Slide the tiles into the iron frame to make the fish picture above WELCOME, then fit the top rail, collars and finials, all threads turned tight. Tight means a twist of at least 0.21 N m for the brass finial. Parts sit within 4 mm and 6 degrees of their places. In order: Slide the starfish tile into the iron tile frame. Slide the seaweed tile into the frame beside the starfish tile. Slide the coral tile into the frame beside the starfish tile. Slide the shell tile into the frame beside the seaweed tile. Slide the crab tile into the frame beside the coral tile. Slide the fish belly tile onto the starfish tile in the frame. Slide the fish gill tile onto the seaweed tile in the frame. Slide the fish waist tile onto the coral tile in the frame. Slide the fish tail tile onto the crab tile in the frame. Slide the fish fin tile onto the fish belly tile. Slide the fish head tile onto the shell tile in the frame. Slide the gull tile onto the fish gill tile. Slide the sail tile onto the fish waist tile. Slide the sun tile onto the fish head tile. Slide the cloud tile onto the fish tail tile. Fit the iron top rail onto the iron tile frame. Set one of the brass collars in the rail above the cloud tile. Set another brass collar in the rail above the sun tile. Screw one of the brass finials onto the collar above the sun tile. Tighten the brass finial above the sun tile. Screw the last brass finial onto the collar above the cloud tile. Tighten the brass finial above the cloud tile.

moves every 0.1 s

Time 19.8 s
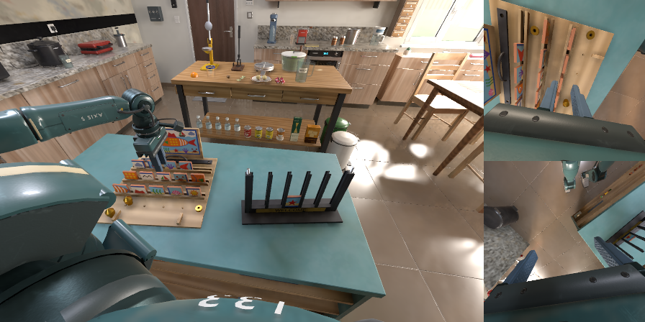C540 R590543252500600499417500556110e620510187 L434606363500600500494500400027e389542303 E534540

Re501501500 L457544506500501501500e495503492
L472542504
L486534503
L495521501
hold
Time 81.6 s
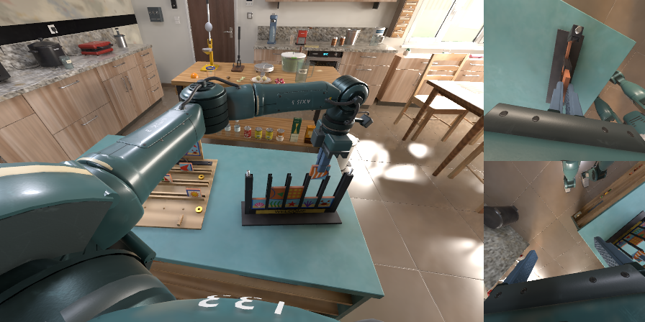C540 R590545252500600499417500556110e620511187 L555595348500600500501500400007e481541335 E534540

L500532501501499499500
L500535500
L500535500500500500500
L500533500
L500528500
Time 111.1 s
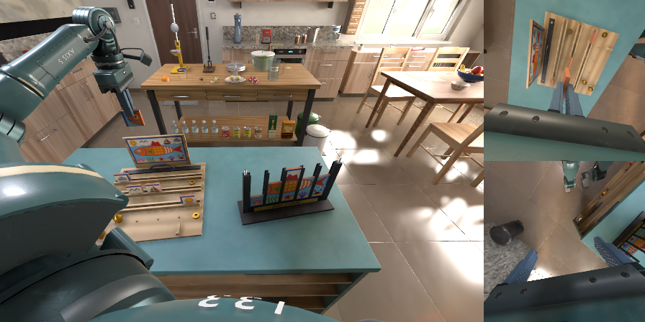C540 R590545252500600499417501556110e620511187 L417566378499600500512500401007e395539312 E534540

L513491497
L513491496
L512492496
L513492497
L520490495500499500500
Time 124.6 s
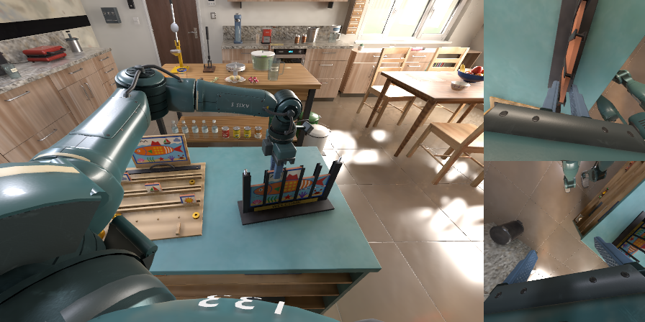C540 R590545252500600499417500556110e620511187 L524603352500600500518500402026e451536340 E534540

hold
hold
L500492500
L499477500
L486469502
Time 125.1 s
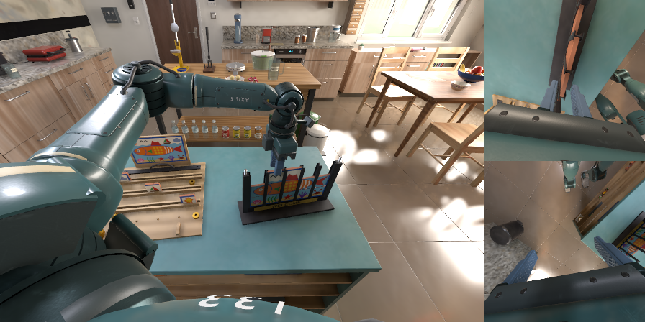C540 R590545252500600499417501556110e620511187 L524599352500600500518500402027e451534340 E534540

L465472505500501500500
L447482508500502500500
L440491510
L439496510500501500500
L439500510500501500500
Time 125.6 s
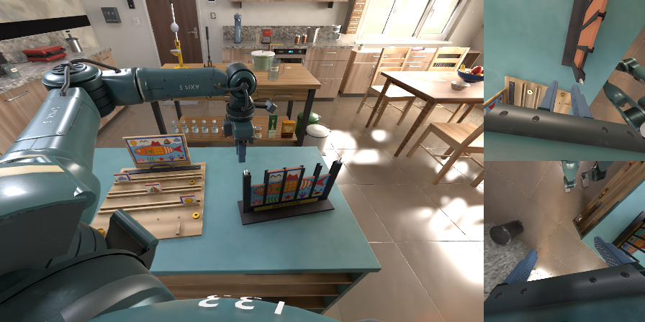C540 R590545252500600499417500556110e620511187 L495590356501600500516500401027e426533334 E534540

L438503510500502501500e451505476
L438506510
L439508509
L439510509500501500500
L439512509
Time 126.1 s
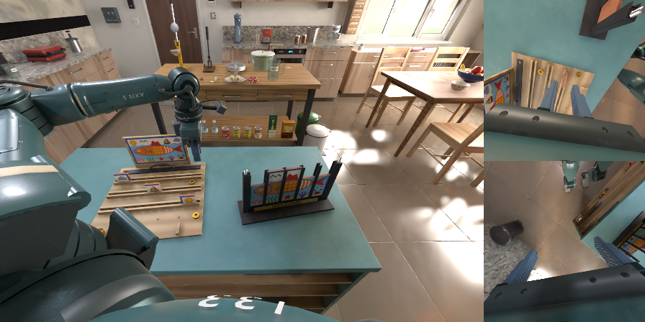C540 R590545252500600499417500556110e620511187 L462594362501600501513501401027e402538319 E534540

L440515509500501501500
L441518510500501501500
L442521510
L444525509500501500500
L447530508
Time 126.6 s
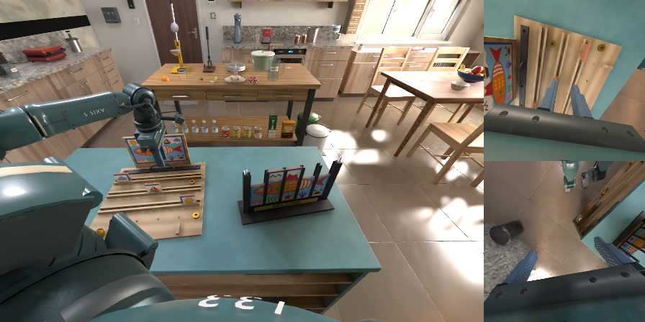C540 R590545252500600499417500556110e620511187 L431605366501600500512500401027e390542305 E534540

L453536507500502501500
L460543507
L471543505
L484537503
L494524501
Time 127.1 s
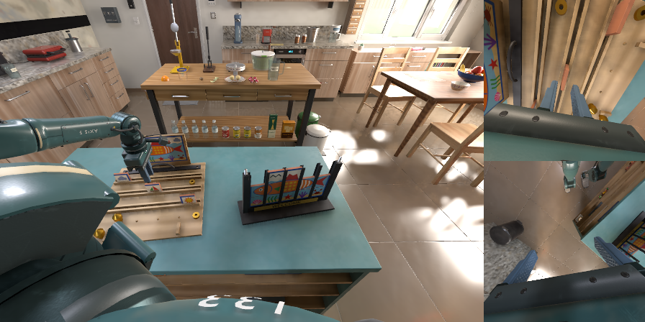C540 R590545252500600499417500556110e620511187 L415625369500600500510500401027e389543304 E534540

L499510500
hold
hold
L500509500
L500518499499500499500
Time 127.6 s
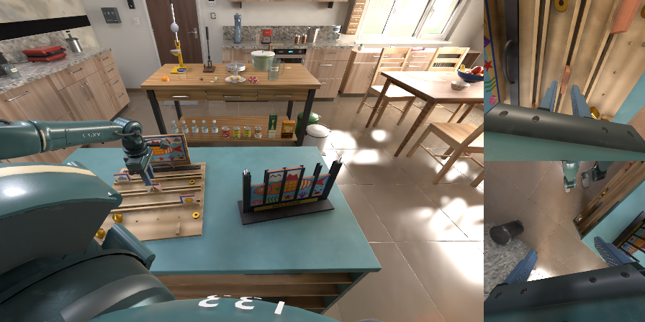C540 R590545252500600499417500556110e620511187 L415629369500600500510500401027e390543305 E534540

L500521499
L501517500500500500473
L500511500
hold
hold
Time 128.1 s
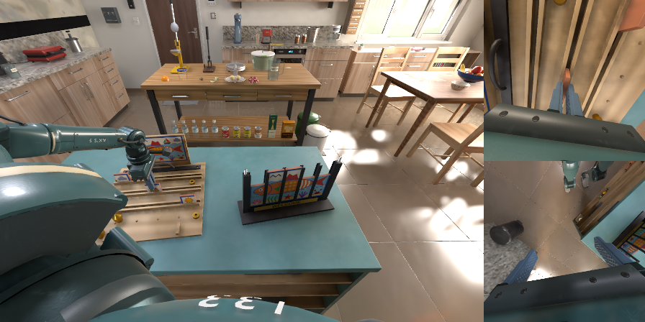C540 R590545252500600499417500556110e620511187 L415635369500600500510500401008e392543308 E534540

hold
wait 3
L500498500
L500489500
L500478500
L500464499
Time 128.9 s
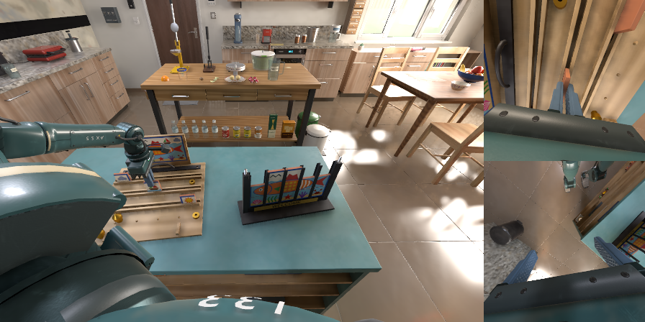C540 R590545252500600499417501556110e620511187 L415632369500600500510500401007e390543306 E534540

Re500499500 L504454499e491502485
L519452498500499500500
L537455497
L550463495499499500500
L557469495
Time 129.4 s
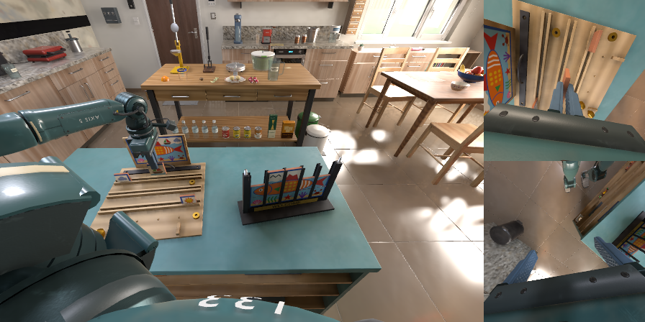C540 R590545252500600499417501556110e620511187 L429608367500600500511500401007e389543304 E534540

L560475495500499500500
L562478495500499500500
L562481495
L563482495500499500500
L563484494e536486531
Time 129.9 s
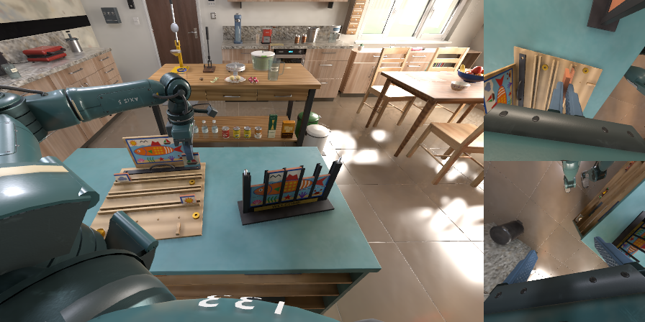C540 R590545252500600499417501556110e620511187 L462596365500600500513500401007e402539319 E534540

L563485494500499499500
L564486495500499499500
L563488495
L564488495500499499500
L564489494
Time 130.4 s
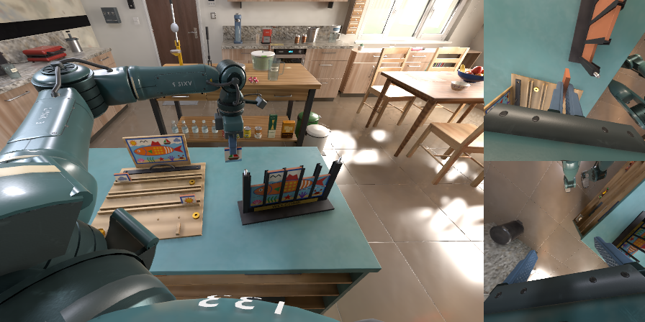C540 R590545252500600499417501556110e620511187 L496589362500600500515500401007e426532334 E534540

L564490494500499500500e556489515
L565491494500499500500e560490511
L564492494e559492506
L564494493500499499500
L564496494
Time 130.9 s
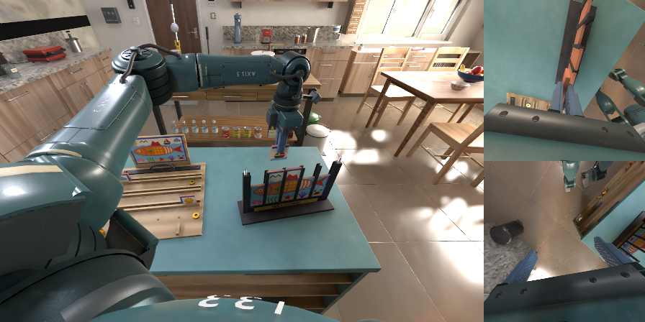C540 R590545252500600499417501556110e620511187 L530584359500600499517499401007e458528339 E534540

L561499495501499500500
L549503495
L534507497
L517505499500500499500
hold
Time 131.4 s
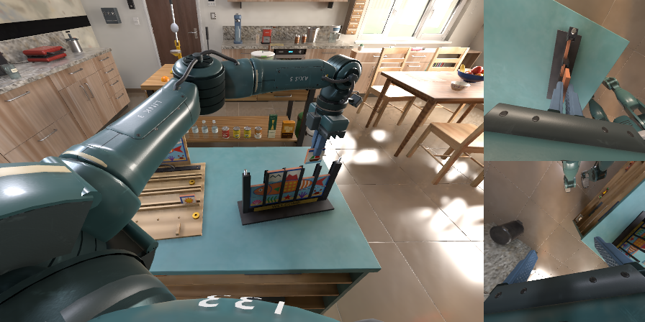C540 R590545252500600499417501556110e620511187 L552586357500600500518500402007e481530335 E534540

hold
L499500501
hold
L499503502
L499507503
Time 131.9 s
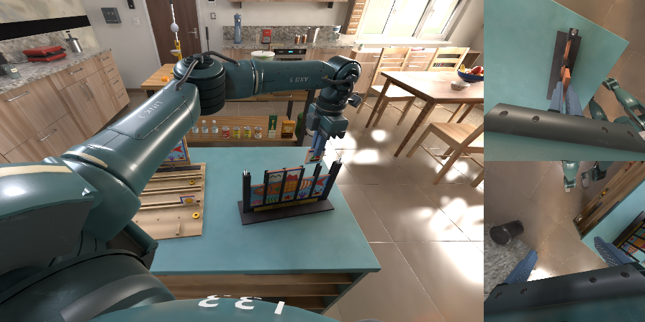C540 R590545252500600499417500556110e620511187 L552586357500600500518500402007e481530335 E534540

L499509503500499500500
L500509502
L500510501
L500512500
L500517500
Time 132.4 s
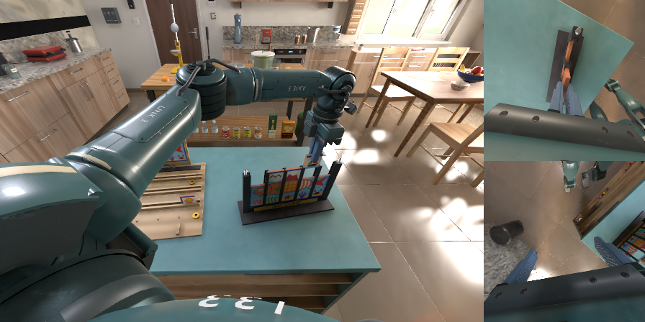C540 R590545252500600499417500556110e620511187 L552593358500600500518500402007e481533335 E534540

L500523500
L500525500
L500523500
L500514500501500500500
L500505500
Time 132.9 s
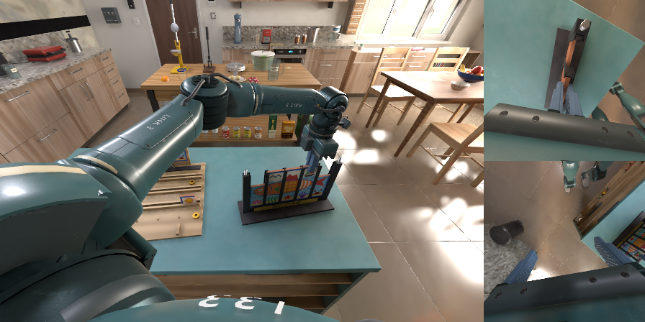C540 R590545252500600499417500556110e620511187 L552603358500600501518501402007e481538335 E534540

hold
hold
L500500500500500500520
hold
hold
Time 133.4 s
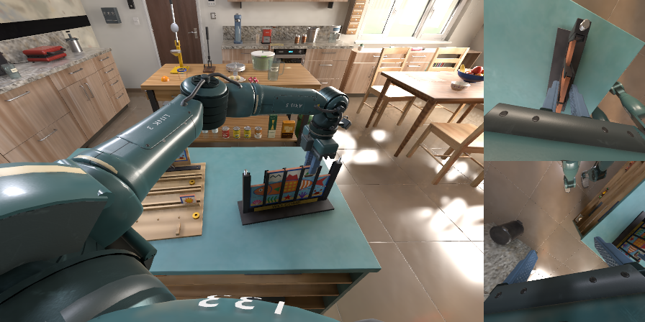C540 R590545252500600499417500556110e620511187 L552603358500600501518501402026e481538335 E534540

hold
hold
hold
L499491500
L498474500
L485464500
